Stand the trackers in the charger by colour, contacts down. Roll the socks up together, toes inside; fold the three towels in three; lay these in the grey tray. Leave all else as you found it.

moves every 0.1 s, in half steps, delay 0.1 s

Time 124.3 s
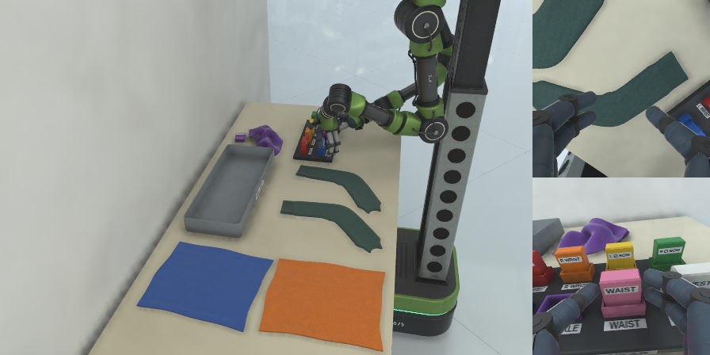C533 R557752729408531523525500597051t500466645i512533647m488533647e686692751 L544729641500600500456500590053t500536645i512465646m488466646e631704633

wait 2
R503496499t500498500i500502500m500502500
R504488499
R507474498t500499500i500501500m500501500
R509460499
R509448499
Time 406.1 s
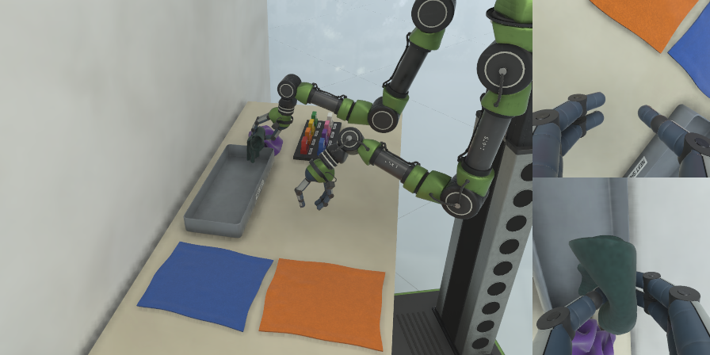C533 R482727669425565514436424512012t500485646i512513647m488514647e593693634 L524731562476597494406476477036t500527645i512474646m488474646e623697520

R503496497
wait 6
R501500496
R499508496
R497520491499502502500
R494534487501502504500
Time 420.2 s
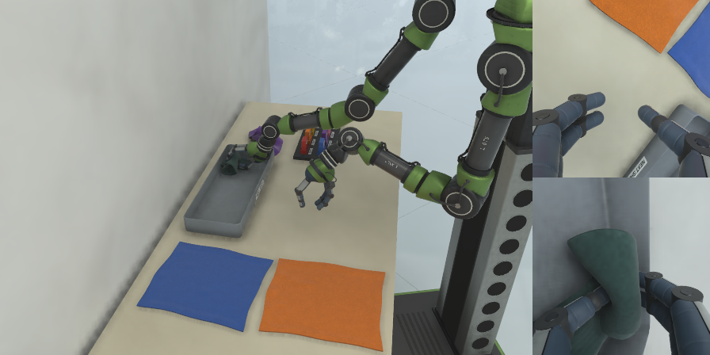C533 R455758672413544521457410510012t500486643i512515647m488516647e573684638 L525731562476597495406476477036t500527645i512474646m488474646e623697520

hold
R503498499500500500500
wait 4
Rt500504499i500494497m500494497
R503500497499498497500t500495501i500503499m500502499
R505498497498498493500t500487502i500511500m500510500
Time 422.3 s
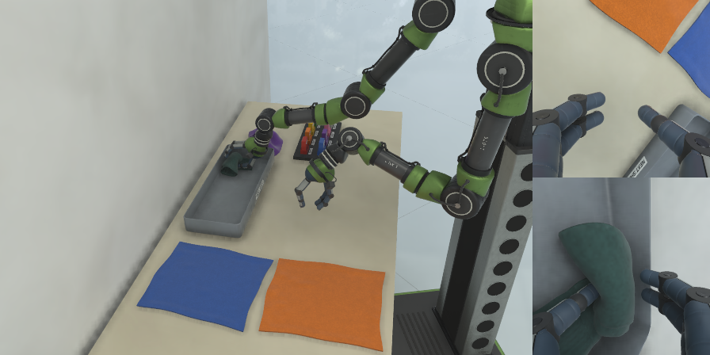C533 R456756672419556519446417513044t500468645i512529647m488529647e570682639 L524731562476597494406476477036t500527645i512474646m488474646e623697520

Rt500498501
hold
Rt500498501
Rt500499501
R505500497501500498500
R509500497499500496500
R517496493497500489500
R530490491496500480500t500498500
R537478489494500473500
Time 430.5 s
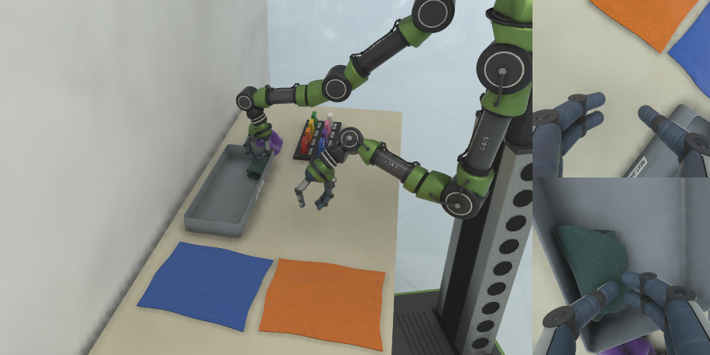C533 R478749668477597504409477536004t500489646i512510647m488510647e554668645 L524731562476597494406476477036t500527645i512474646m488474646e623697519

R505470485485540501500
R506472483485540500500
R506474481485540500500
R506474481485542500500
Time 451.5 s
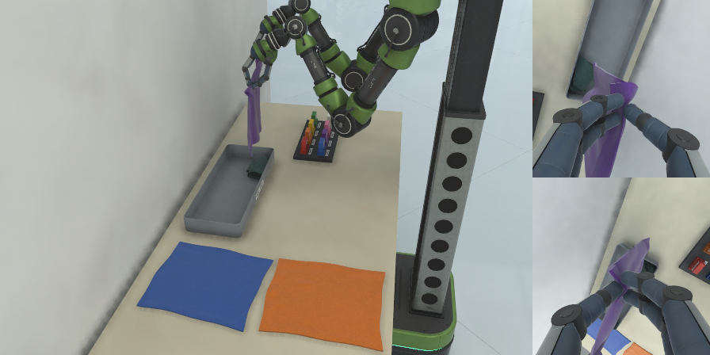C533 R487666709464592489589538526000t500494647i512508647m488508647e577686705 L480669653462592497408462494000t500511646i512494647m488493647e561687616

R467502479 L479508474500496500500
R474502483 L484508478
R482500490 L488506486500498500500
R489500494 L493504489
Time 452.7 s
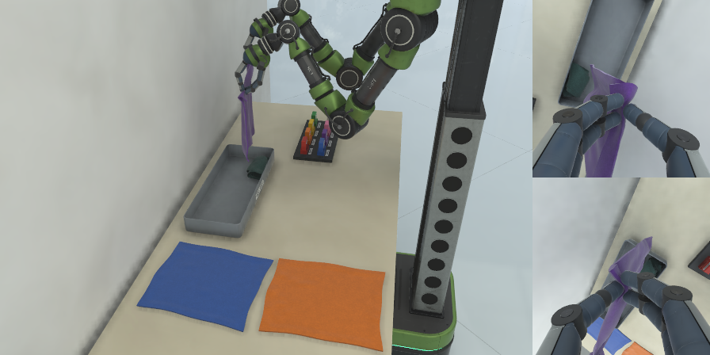C533 R479666704464593488588538529000t500494647i512508647m488508647e573684703 L475670648462593496408462491000t500511646i512494647m488493647e559687614

hold
hold
B499502499
B497509498
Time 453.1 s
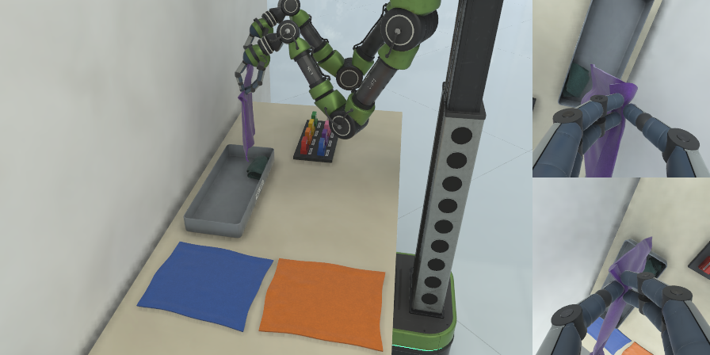C533 R479666704464593488588538529000t500494647i512508647m488508647e573684703 L475670648462593496408462491000t500511646i512494647m488493647e559687614

B493518496
B490527493
L502500486 B487536490
B484544488
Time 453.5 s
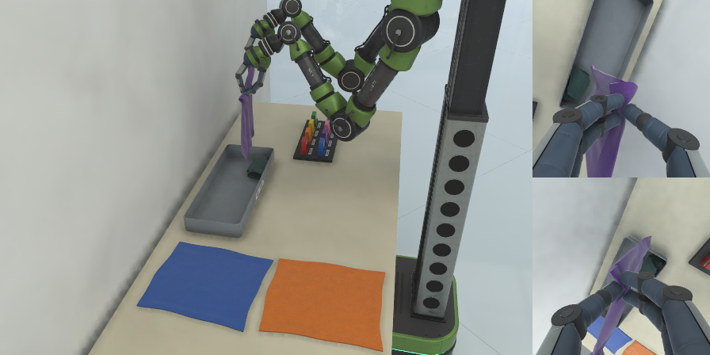C533 R481667699464593488588538528000t500494647i512508647m488508647e574684697 L476670643462593496408462492000t500511646i512494647m488493647e560687607

B481551487
B479556486
B478560484
B478562483
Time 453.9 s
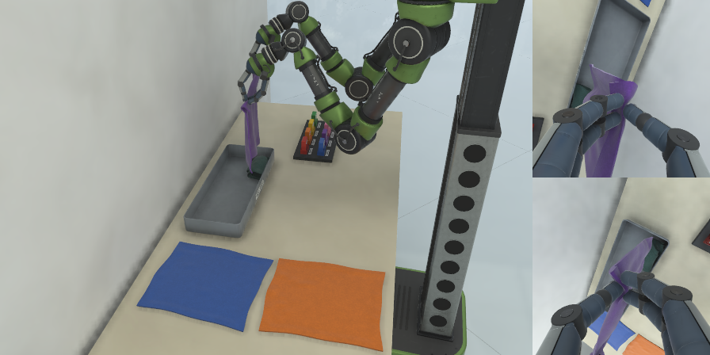C533 R486666681464593490589538525000t500494647i512508647m488508647e579684676 L478670625462593498408462496000t500511646i512494647m488493647e561687586

B478563483
B477562484
B478561485
B479557485
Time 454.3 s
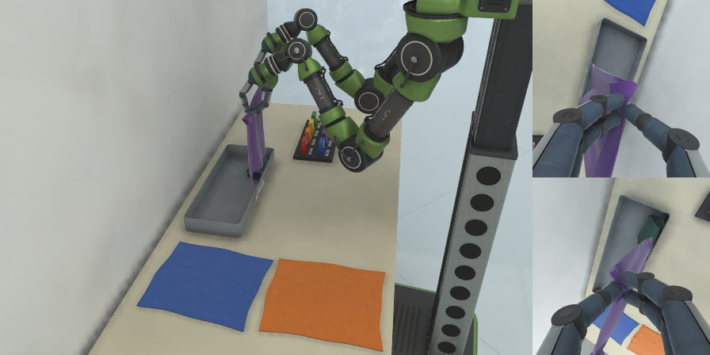C533 R491666659463593492590538520000t500494647i512508647m488508647e584684649 L481670604462593500407462501000t500511646i512494647m488493647e561687561

B481552486
B483546488
B486540490
B488531492
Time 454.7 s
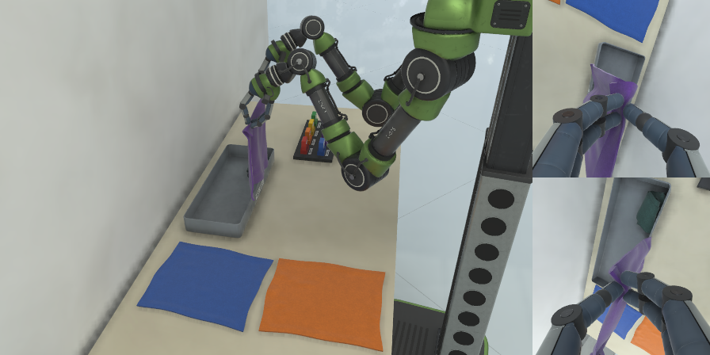C533 R494666639463593494591537516000t500494647i512508647m488508647e586684626 L482670584462593501408462504000t500511646i512494647m488493647e560687539

B491522494
B495512496
hold
hold
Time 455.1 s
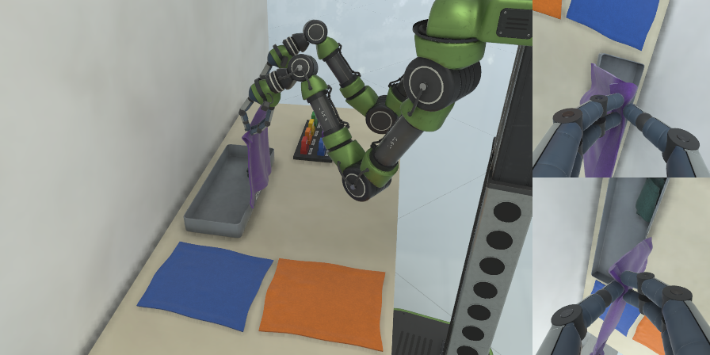C533 R495666630463593494592537515000t500494647i512508647m488508647e588684616 L482670576462593502408462506000t500511646i512494647m488493647e560687529

hold
hold
hold
hold
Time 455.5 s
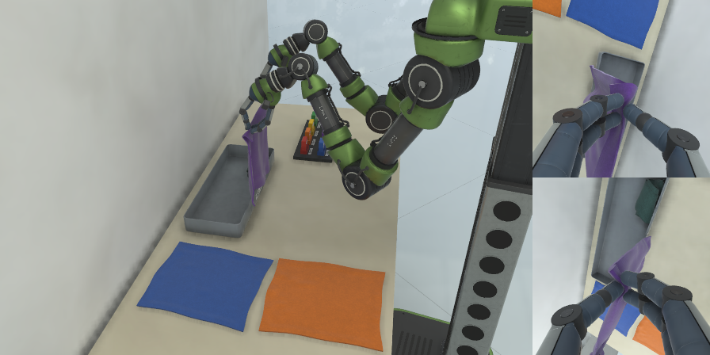C533 R496666632463593494592538514000t500494647i512508647m488508647e588684616 L482671578462593502408462506000t500511646i512494647m488493647e560687530

hold
hold
hold
R502498501500500500500 L502498501
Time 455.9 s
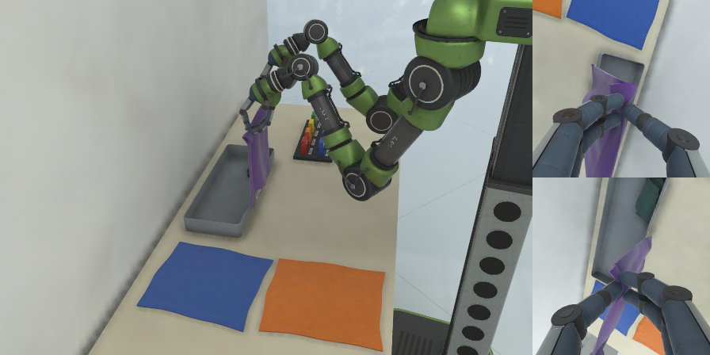C533 R496666631463593494592538514000t500494647i512508647m488508647e588684616 L482670577462593502408462506000t500511646i512494647m488493647e560687529

R503498499
hold
hold
hold
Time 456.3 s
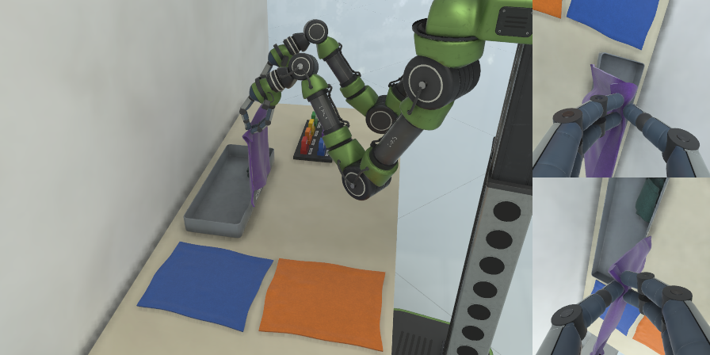C533 R496666631463593494592538514000t500494647i512508647m488508647e588684616 L482670577462593502408462506000t500511646i512494647m488493647e560687530

hold
hold
hold
hold
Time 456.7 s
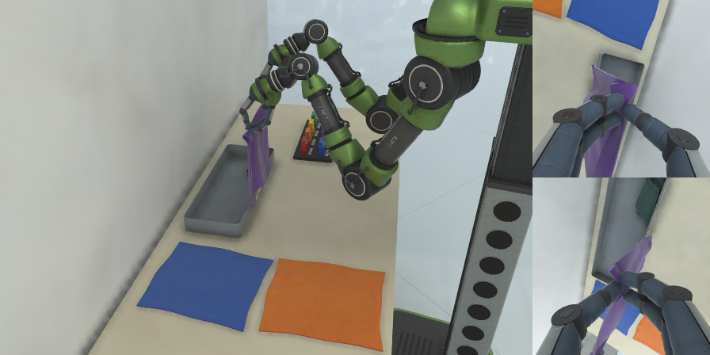C533 R496666631463593494592538514000t500494647i512508647m488508647e588684616 L482670577462593502408462506000t500511646i512494647m488493647e560687530

hold
hold
hold
hold
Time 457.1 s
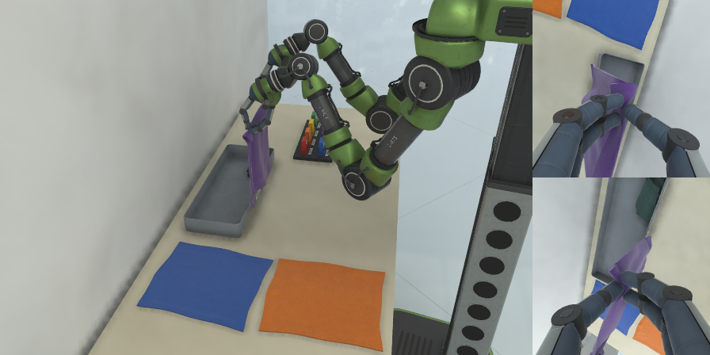C533 R496666631463593494592538514000t500494647i512508647m488508647e588684616 L482670577462593502408462506000t500511646i512494647m488493647e560687530

hold
hold
hold
R502506501e499506502 L501508498e498506499
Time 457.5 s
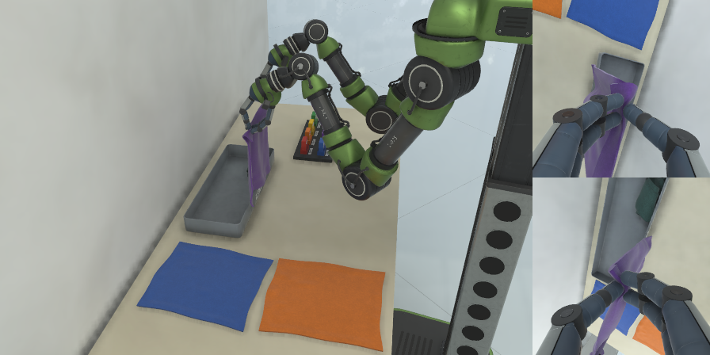C533 R496666631463593494592538514000t500494647i512508647m488508647e588684616 L482670577462593502408462506000t500511646i512494647m488493647e560687530

R502522501e499520502 L501522498e498522499
R502540501e500538500 L501542498e501540498
R502556501e502552501 L503556499e501552496
R501564503e504558499 L503564499e504558495
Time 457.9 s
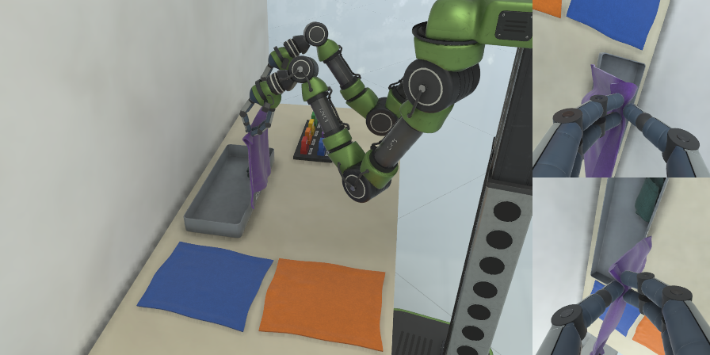C533 R496669631463593494592538514000t500494647i512508647m488508647e588687616 L482673577462593502408462506000t500511646i512494647m488493647e560690529

R501564503e504558499 L503562499e501558496
R501552503e497554501 L501552498e497554501
R502534501e492540504 L501534498e494540504
hold
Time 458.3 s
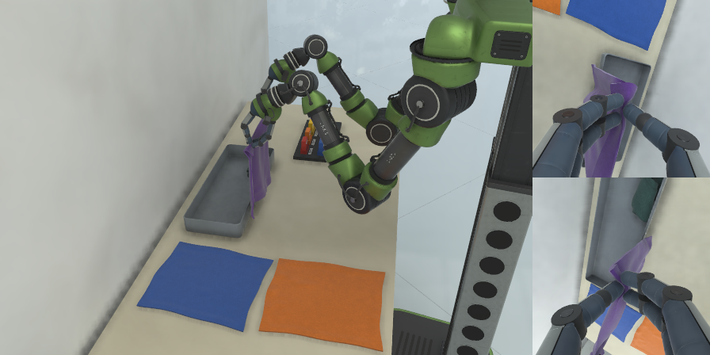C533 R496679631463593494592538514000t500494647i512508647m488508647e588696615 L482683577462593502408462506000t500511646i512494647m488493647e560699529

hold
hold
R504500501
hold
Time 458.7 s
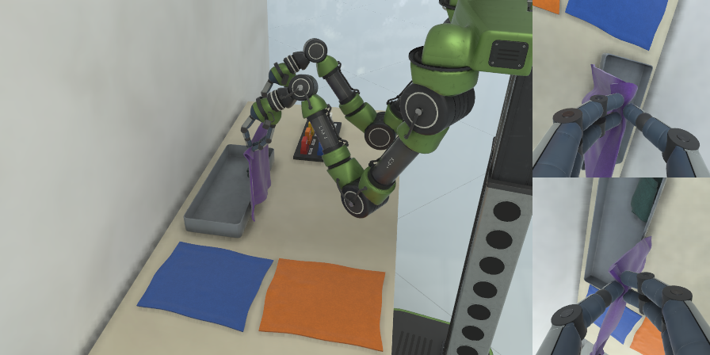C533 R496681631463593494592538514000t500494647i512508647m488508647e588699616 L482685577462593502408462506000t500511646i512494647m488493647e560702530

hold
hold
hold
hold
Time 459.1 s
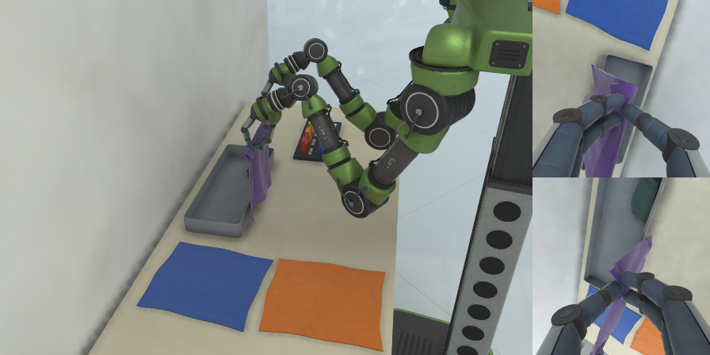C533 R496681631463593494592538514000t500494647i512508647m488508647e588699616 L482685577462593502408462506000t500511646i512494647m488493647e560702530

hold
R504504501 L504506499
R508510502 L508512501502500501500
R514524502 L514524502
R522538503 L522536503
R533552502 L532550504
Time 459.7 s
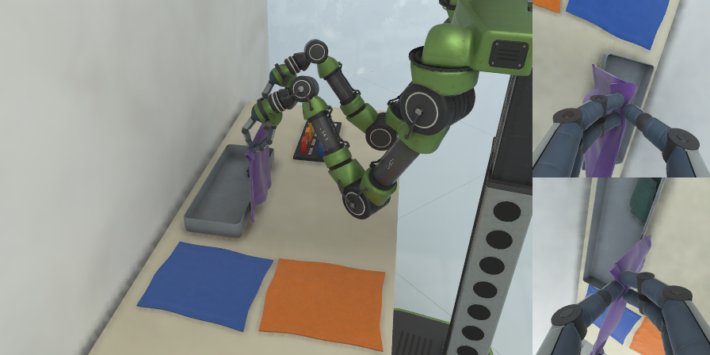C533 R496682631463593494592538514000t500494647i512508647m488508647e589700615 L483687577462592502408462506000t500511646i512494647m488494647e561702529

R542560499 L541558503501500498500
R552562496 L551562499
R557560491501500498500 L554560494
R561556488 L559556492499500497500
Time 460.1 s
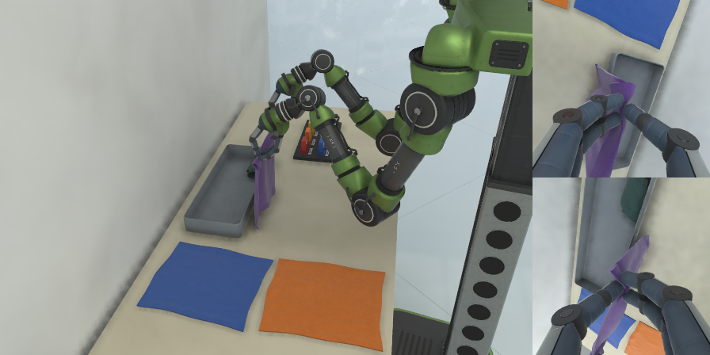C533 R502691631463593494592538514000t500494647i512508647m488508647e598704613 L489695578463593503407462506000t500511646i512494647m488494647e567706524

R563550487501500496500 L562552489499500496500
R566548485501500496500 L563550487
R568548486502500494500 L563550487500500494500
R566550485502500494500 L561550486
